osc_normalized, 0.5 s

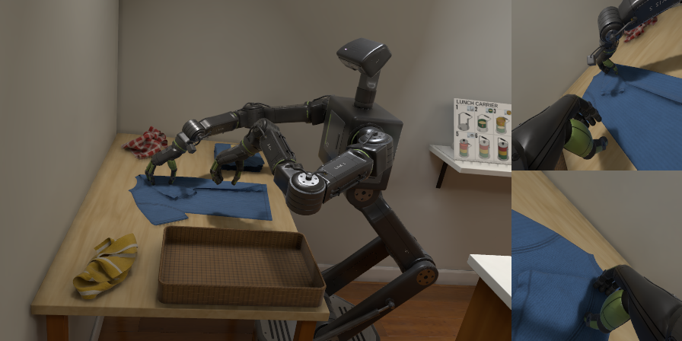R 666 -122 18, -1 -5 -100, 99 14 -1, 47, tips 15 16 124, 21 78 125, 4 78 126, -12 78 122, -27 80 109. L 451 74 130, -1 -5 -100, -94 34 -1, 29, tips 15 -25 124, 21 -68 125, 4 -69 125, -12 -69 122, -28 -71 109. Base. Camera 600 1413 722, -16 -91 -38, -98 12 13

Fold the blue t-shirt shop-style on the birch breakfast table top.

[0.000, 0.000, 0.000, 0.000, 0.000, 0.000, 0.00, 0.000, 0.000, 0.000, 0.000, 0.000, 0.000, 0.000, 0.000, 0.000, 0.000, 0.000, 0.000, 0.000, 0.000, 0.000, 0.379, 0.168, -0.067, 0.053, 0.015, 0.496, 0.41, 0.000, 0.000, 0.000, 0.000, 0.000, 0.000, 0.000, 0.000, 0.000, 0.000, 0.000, 0.000, 0.000, 0.000, 0.000, 0.000, 0.000, 0.000]
